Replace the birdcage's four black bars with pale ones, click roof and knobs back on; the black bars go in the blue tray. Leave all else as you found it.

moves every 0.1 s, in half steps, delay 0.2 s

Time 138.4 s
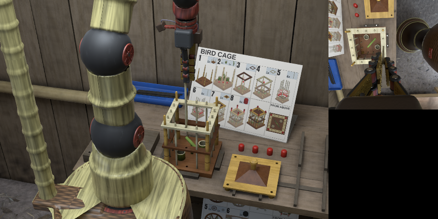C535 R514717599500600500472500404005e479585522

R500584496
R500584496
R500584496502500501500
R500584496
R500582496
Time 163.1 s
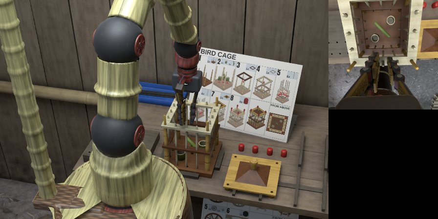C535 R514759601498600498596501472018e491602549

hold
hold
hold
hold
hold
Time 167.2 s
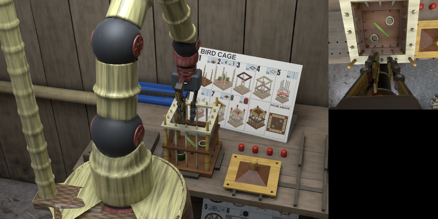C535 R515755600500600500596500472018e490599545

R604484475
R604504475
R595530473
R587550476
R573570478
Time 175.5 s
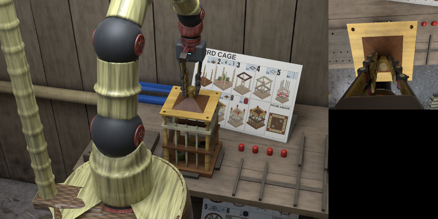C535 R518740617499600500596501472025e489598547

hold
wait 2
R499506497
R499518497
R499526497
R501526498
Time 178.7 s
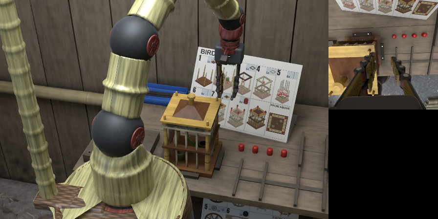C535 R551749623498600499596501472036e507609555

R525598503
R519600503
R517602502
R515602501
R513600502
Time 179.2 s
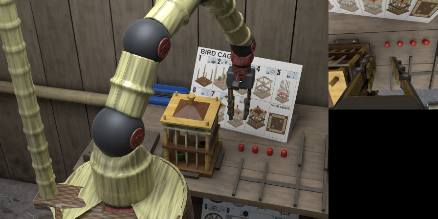C535 R561775624499600499596501472036e519627566

R511596501
R507576499
R504552500
R500524500504500497500
hold
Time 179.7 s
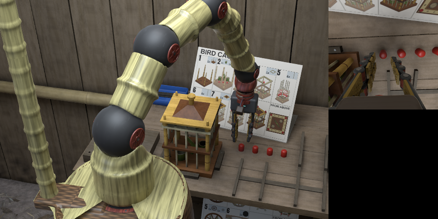C535 R565800625499600499596501472036e526646573

hold
hold
R498498499
hold
hold
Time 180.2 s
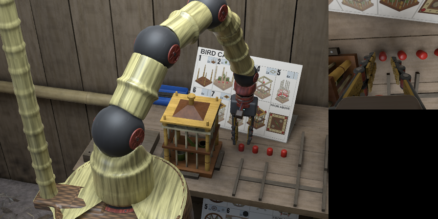C535 R565802625500600500596500472036e527648574

R497496501
hold
hold
hold
R497514496
R497532496
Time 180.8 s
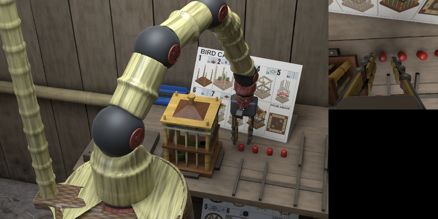C535 R565802625500600500596500472036e527649574

R495540497
R497532501
R498518499
hold
hold
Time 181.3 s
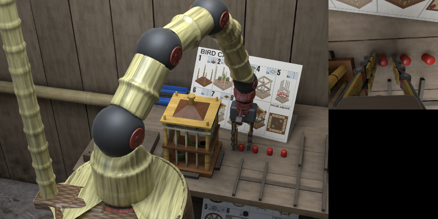C535 R565810625500600500596500472036e528655576

R497496496500500500464
hold
R498496499
hold
hold
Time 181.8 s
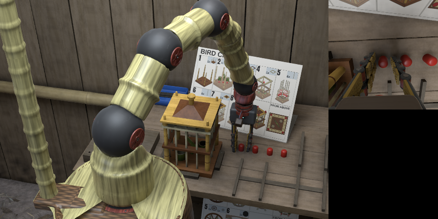C535 R565811625500600500596500472036e529656576

hold
hold
hold
hold
hold
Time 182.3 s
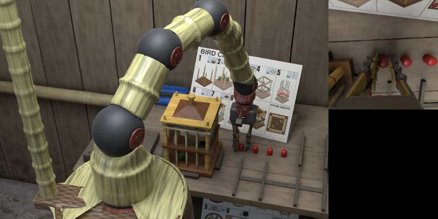C535 R565811625500600500596500472020e528655576

R498494499
R498478499
R496454498
R492426494
R486408487
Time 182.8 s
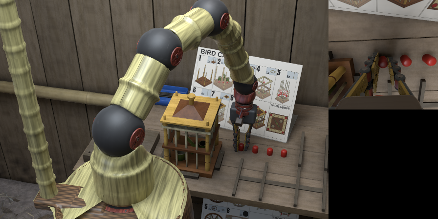C535 R565810625500600500596500472019e528654576

R479400479
R471400473
R468400473
R467402473
R468402471
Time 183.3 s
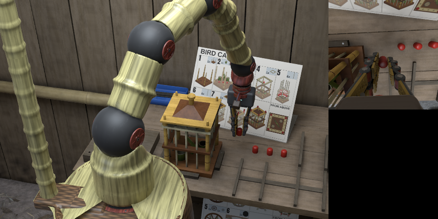C535 R561787621501600501596500472019e522634568

R465402467
R461404465
R456410458
R447424450
R435440442
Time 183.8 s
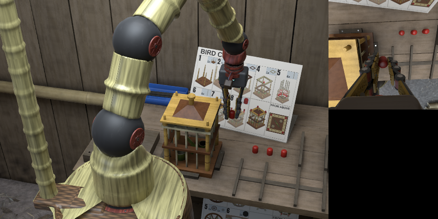C535 R552762613501600501596500472019e511614556

R428462434
R428478434
R440492444
R458498459
R479498479
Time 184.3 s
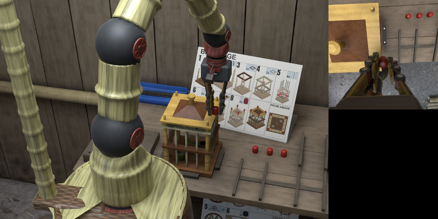C535 R536748598501600501596499472019e498599541

hold
hold
hold
hold
hold
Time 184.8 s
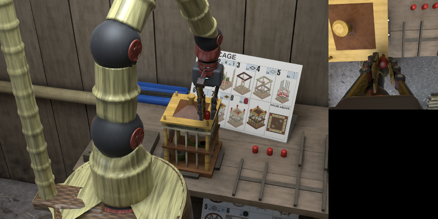C535 R530748593500600500596500472019e495597538

R497496496
hold
hold
hold
R501500498
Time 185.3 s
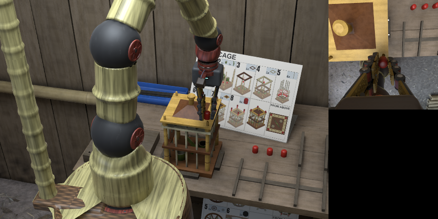C535 R530748593500600500596500472019e495597537

R502504496
R502510496
R499514497
R499516497
R499514497
R499508497
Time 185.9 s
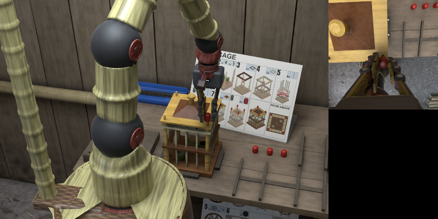C535 R531751593500600500596500472019e496598539

hold
hold
R499496497
hold
R499500497
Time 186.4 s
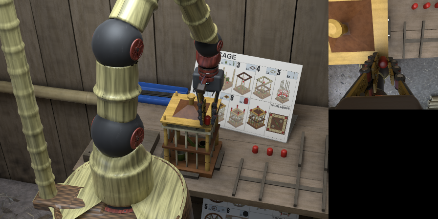C535 R531753593500600500596500472019e497599540

R499508497
R499516497
R499522497
R499520497
hold
R500512496
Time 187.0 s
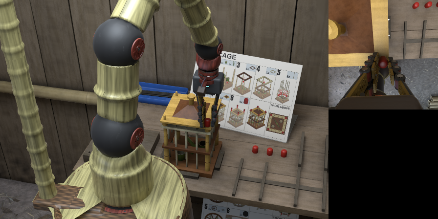C535 R531756593500600500596500472019e498601542

R500506496
R500498496
R500492496
R500486496
hold
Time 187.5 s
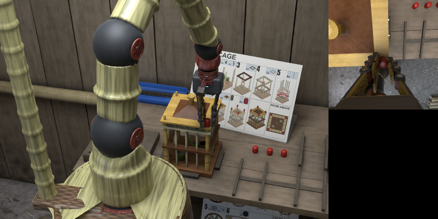C535 R531756593500600500596500472019e498601542

hold
hold
hold
hold
hold
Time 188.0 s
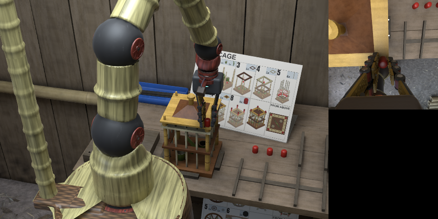C535 R531756593500600500596500472019e497601541

R499490497500500500517
R499492497
Re512498517
hold
hold
hold
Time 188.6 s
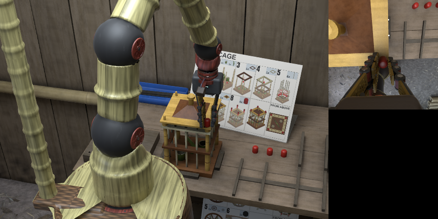C535 R531756593501600501596500472022e498600542

R500498500
hold
hold
hold
hold
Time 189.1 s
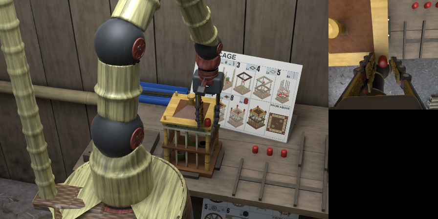C535 R531755593500600500596500472037e498600542

R499478497
R501458498
R507446504
R518450509
R544462528
R570482543
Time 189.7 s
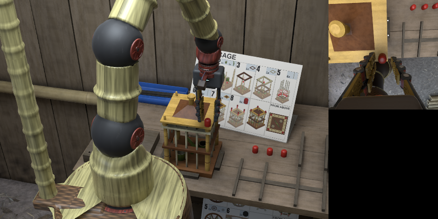C535 R531749593500600500596500472037e496597538

R580514550
R577544547
R567566537500500500500
R557576530
R548582525
